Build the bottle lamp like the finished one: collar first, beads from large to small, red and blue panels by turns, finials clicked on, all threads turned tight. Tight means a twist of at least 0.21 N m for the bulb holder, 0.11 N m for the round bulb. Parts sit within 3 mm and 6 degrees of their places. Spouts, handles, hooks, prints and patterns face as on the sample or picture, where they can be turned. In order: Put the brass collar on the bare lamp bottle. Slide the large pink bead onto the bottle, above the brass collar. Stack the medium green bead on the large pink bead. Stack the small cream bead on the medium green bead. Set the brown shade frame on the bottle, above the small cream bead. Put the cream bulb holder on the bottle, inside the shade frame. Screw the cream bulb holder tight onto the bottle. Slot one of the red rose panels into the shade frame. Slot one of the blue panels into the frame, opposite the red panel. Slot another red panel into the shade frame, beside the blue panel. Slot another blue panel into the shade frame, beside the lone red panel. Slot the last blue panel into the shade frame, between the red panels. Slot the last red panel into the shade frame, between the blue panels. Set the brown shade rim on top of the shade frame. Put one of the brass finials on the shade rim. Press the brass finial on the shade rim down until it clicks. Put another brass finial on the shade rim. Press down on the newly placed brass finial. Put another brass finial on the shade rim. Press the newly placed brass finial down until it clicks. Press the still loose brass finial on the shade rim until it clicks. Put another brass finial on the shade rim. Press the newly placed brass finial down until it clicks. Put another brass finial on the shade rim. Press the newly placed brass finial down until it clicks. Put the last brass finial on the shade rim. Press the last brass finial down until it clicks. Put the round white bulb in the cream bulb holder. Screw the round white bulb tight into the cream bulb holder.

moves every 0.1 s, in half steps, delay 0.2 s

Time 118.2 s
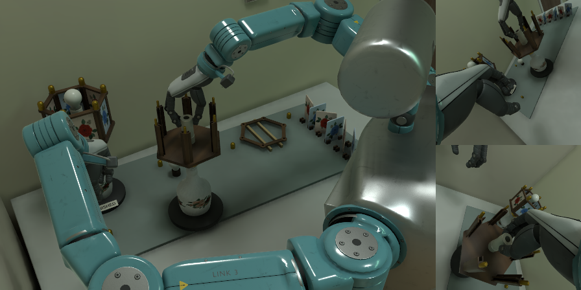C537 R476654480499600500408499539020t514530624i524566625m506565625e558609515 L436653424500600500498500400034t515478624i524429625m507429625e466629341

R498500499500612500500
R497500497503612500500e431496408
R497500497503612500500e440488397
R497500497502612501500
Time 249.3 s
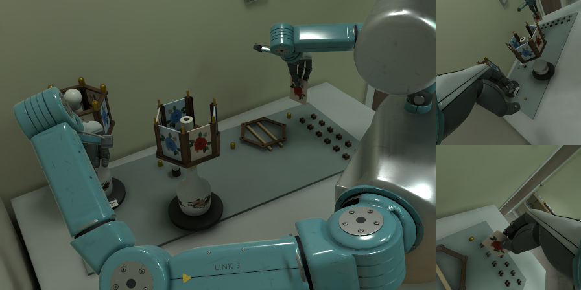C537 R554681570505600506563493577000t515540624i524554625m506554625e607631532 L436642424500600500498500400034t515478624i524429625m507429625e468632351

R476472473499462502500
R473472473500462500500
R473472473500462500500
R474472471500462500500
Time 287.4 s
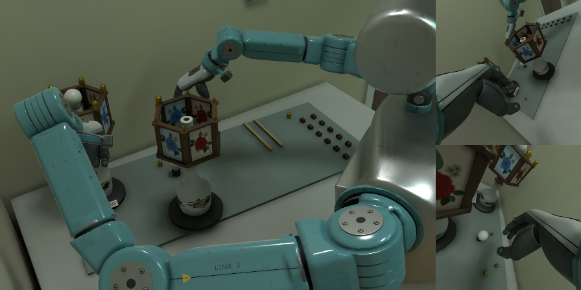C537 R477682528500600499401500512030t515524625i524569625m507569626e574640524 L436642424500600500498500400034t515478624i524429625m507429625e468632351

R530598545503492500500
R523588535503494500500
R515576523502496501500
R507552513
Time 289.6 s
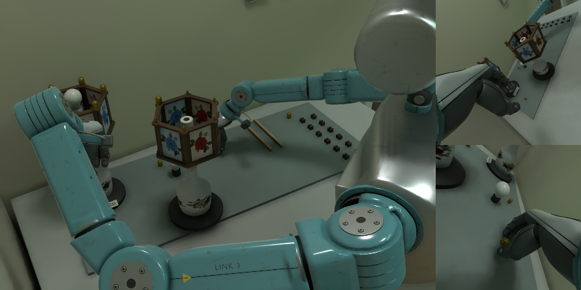C537 R486725540500600500400500503030t515524625i524569625m507569626e573657516 L436642424500600500498500400034t515478624i524429625m507429625e468632351

hold
Rm499501499
Rt500504500i500498500m499496500
Rt500506500i500495500m500495500
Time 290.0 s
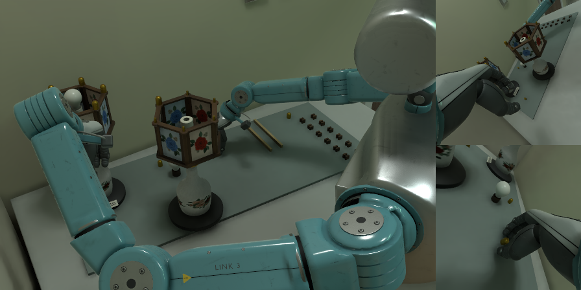C537 R486725541500600500400500503030t515524625i524569625m506569625e574657516 L436642424500600500498500400034t515478624i524429625m507429625e468632351

hold
Rt500506500i500495500m500495500
Rt500506500i500495500m500495500
Rt500507499i500495500m500495500
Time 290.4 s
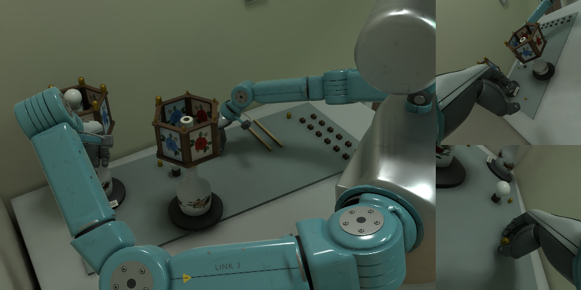C537 R486725541500600500400500503019t516529625i524563625m506563626e574657516 L436642424500600500498500400034t515478624i524429625m507429625e468632351

Rt500507499i500495500m500494500
Rt500506500i500495500m500494500
Rt499505500i500495500m500494500
Rt500502499i499499500m500498499
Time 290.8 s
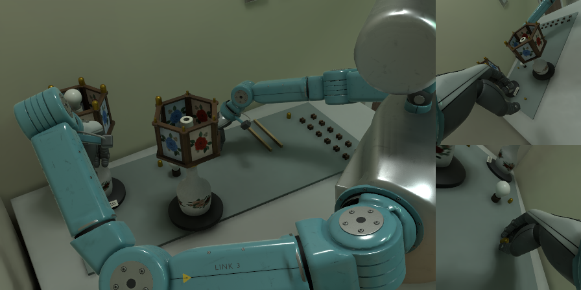C537 R486725541500600500400500503008t516534625i524558626m506557626e573657516 L436642424500600500498500400034t515478624i524429625m507429625e468632351

Rt500506498i499498499m500498498
Rt501510496i499496498m500496497
Rt501511496i499495498
Rt501511496i499494498m499495498
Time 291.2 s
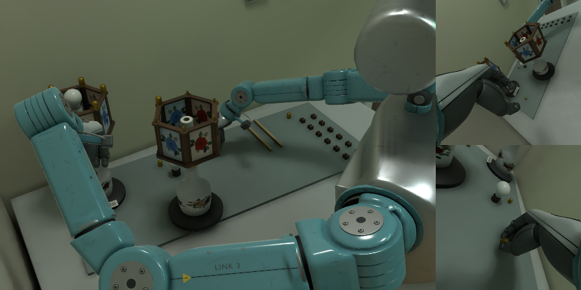C537 R486725541500600500400500503006t515535625i524558626m507556625e574657516 L436642424500600500498500400034t515478624i524429625m507429625e468632351

hold
Rt501510497
hold
hold
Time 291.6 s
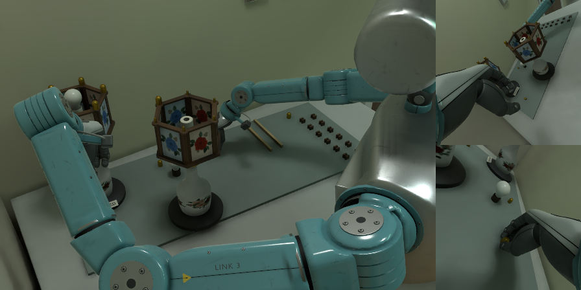C537 R486725541500600500400500503004t515537624i524557625m506555625e574657516 L436642424500600500498500400034t515478624i524429625m507429625e468632351

R498492499
R498484499
R500468500
R500454500500498500500e512474520
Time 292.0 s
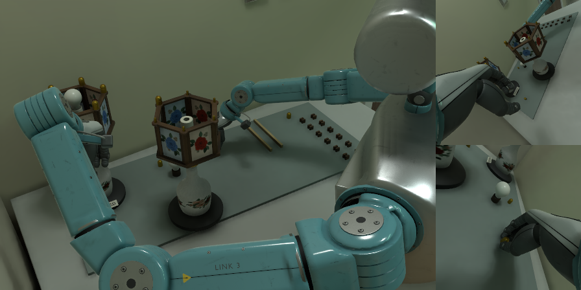C537 R486723540500600500400500503004t515537624i524558625m506555625e574656517 L436642424500600500498500400034t515478624i524429625m507429625e468632351

R497436497500496500500
R492422491500494500500
R487410481500490500500
R482402478500488500500
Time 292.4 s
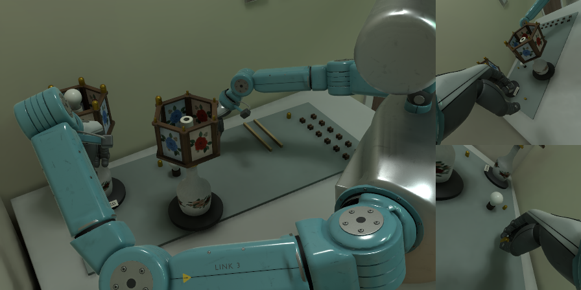C537 R485708539500600500400500500004t515537624i524558625m506555625e576651521 L436642424500600500498500400034t515478624i524429625m507429625e468632351

R476398470498486499500
R473400463498486499500
R472404459500486500500i498493498
R471406456500486500500
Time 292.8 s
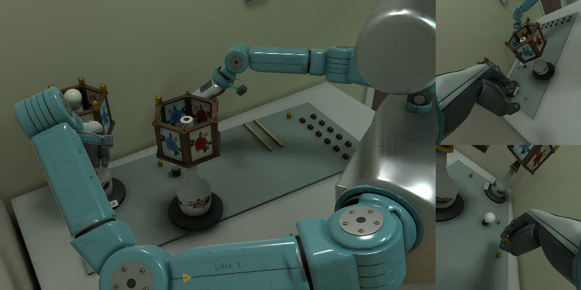C537 R480690534500600500400500491004t515537624i524558625m506555625e574643523 L436642424500600500498500400034t515478624i524429625m507429625e468632351

R471406453500486500500e467452493
R472408449500486500500
R473408447500486500500
R474412443498486499500
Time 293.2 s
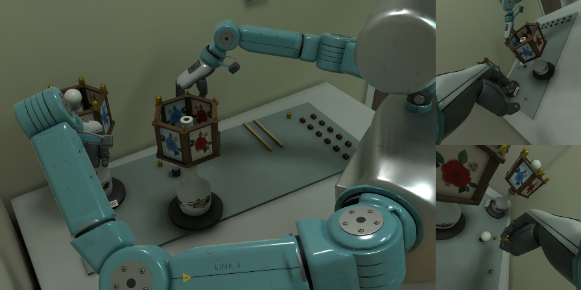C537 R474670524500600500402500481004t515537624i524557626m506554625e567633521 L436642424500600500498500400034t515478624i524429625m507429625e468632351

R475414441498488499500
R476414437500488500500
R477416433500486500500
R478422428500486500500m501497499
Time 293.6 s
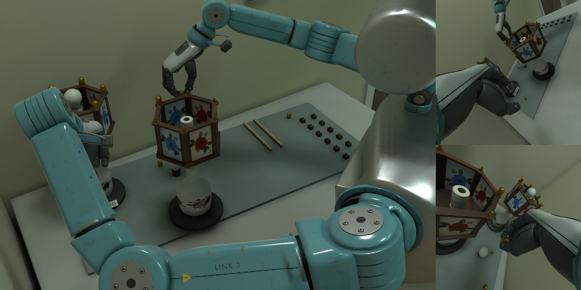C537 R468649510500600500404500471004t515537624i524557626m506554625e559624517 L436642424500600500498500400034t515478624i524429625m507429625e468632351

R479430421500486500500
R478436415500486500500e465456461
R479448408500486500500e466460459
R479462406500488500500
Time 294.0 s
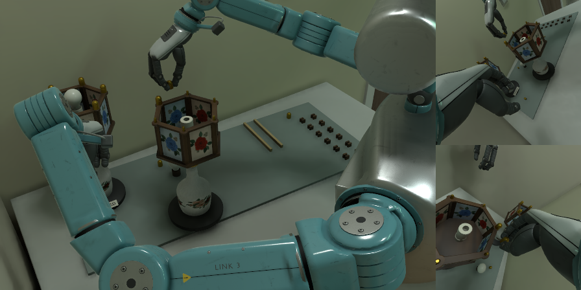C537 R464636495500600500408500462004t515537624i524558626m507555625e551615509 L436642424500600500498500400034t515478624i524429625m507429625e468632351

R481486410500490500500
R480506420499490502500
R487524440
R490532461500496500500
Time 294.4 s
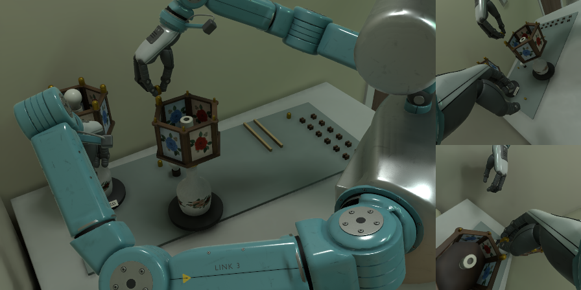C537 R460632476500600500411500455004t516537624i524558626m507555625e545612501 L436642424500600500498500400034t515478624i524429625m507429625e468632351

R497528482
R498518493
R500510500
Ri498492497
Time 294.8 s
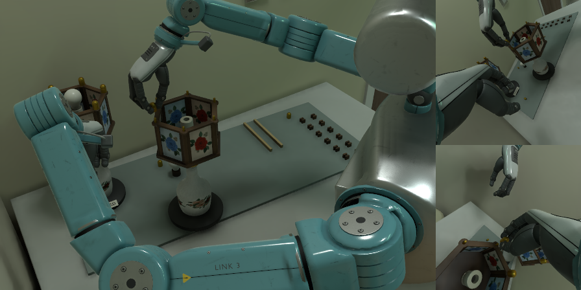C537 R459637471500600500412500453004t516537624i524558626m507555625e543615500 L436642424500600500498500400034t515478624i524429625m507429625e468632351

R500502500
hold
hold
hold
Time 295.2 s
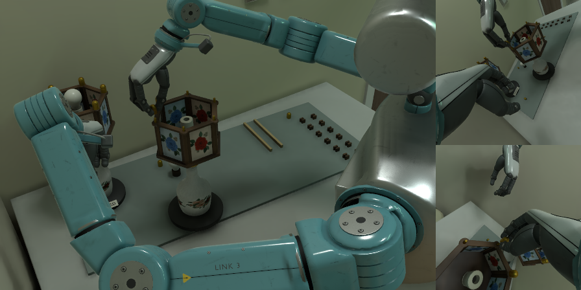C537 R459638471500600500412500453004t515536624i524557626m507555625e543616500 L436642424500600500498500400034t515478624i524429625m507429625e468632351

hold
R502502501499500502500
R503506503495500503500
R503510503493500505500
R503514503495500503500
R502516501496500502500
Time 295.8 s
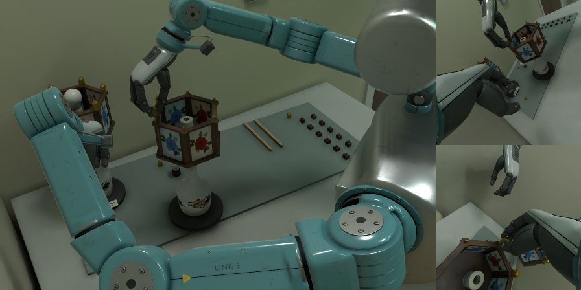C537 R459639471498600497412497453004t515536624i524557626m507555625e545618502 L436642424500600500498500400034t515478624i524429625m507429625e468632351

R500516500
R499516502
R499514502
R500512503
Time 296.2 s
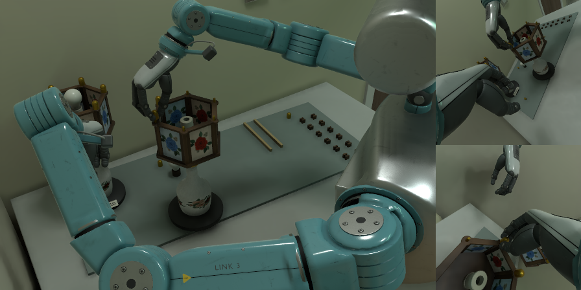C537 R459642471497600496412495453004t515536624i524557626m507555625e545621503 L436642424500600500498500400034t515478624i524429625m507429625e468632351

hold
hold
hold
hold
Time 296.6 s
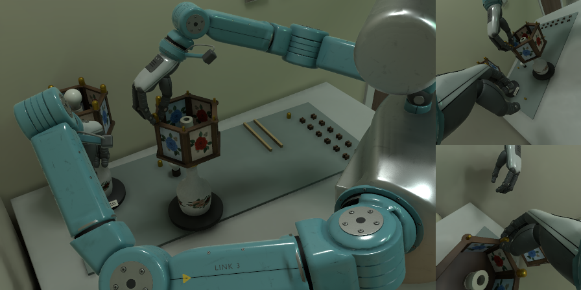C537 R459644471497600496412495453004t516537624i524557626m507555625e546622504 L436642424500600500498500400034t515478624i524429625m507429625e468632351

Rt501505499i499496499m500498500
Rt500499500i500499500m500499500
Ri500501500m500501500
R500500500t500499500i500501500m500502500
Rt500498500i500502500m500503500
Rt500497500i499502500m500504500
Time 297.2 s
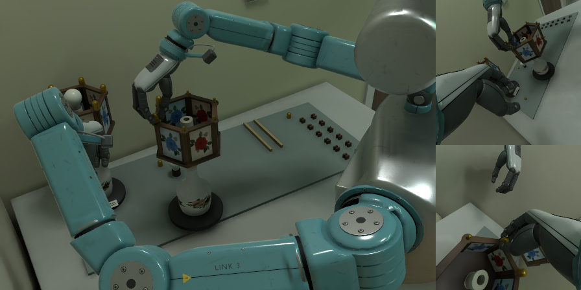C537 R459644471497600496412495453007t516535624i524559626m507556626e546621504 L436642424500600500498500400034t515478624i524429625m507429625e468632351

Rt500492500i500508499m500512499
Rt500494500i499508499m500512499
Ri500505499m500507500
Ri500501500m500501500
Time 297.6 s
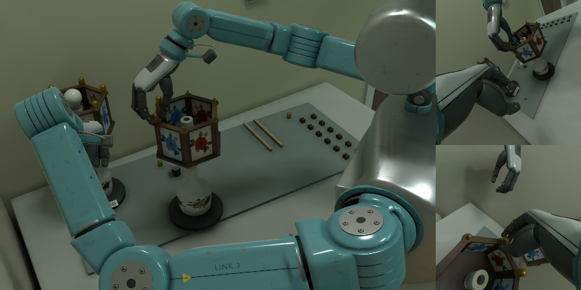C537 R459644471497600496412496453019t516530624i524564626m507564625e546621503 L436642424500600500498500400034t515478624i524429625m507429625e468632351

R500494500i500499500m500498500
R500484500
R493474497501500498500
R479468488499500494500
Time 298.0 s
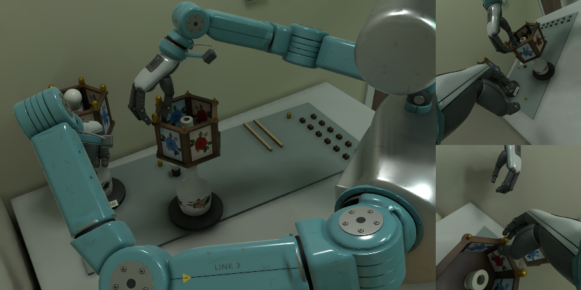C537 R459643471497600496412496453024t515527624i524567625m507567625e545621503 L436642424500600500498500400034t515478624i524429625m507429625e468632351

R471478482499500492500
R473496483
R484514492500500497500
R494522501
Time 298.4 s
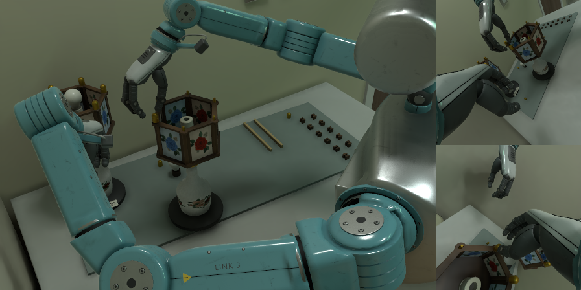C537 R454638468502600495412499453024t515527624i524567625m507566625e540615494 L436642423500600500498500400034t515478624i524429625m507429625e468632351

R501528506
R499536507501500498500
R499536507t499496501
Rt499495502
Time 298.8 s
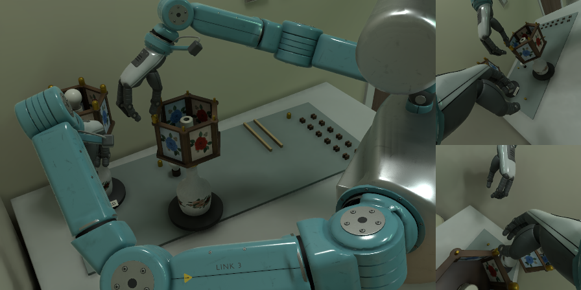C537 R454639469502600495412499453020t516531623i524567625m507566625e539616494 L437642423500600500498500400034t515478624i524429625m507429625e468632351

R496530505t498493502
R494520501t498492503
R494504501t498491503
R496482499t499491503
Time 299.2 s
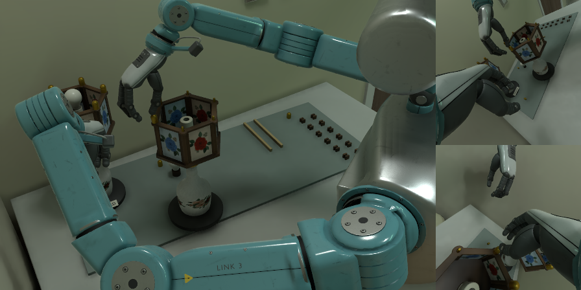C537 R454640469502600496412500453019t516532623i524567625m507566625e539615493 L437642423500600500498500400034t515478624i524429625m507429625e468632351

R496470499
R498466499t500499500
R501478498t501503499
R500490500t501504498
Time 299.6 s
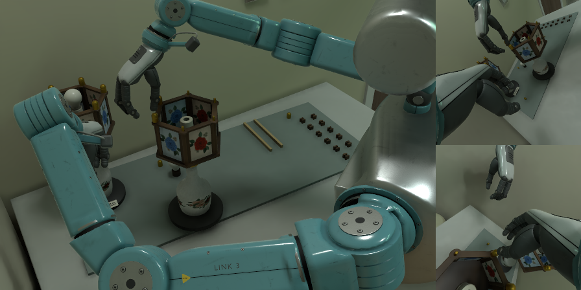C537 R453634468503600496412500453028t514523626i524567625m507566625e538612491 L436642424500600500498500400034t515478624i524429625m507429625e468632351

Rt501503499
hold
hold
hold
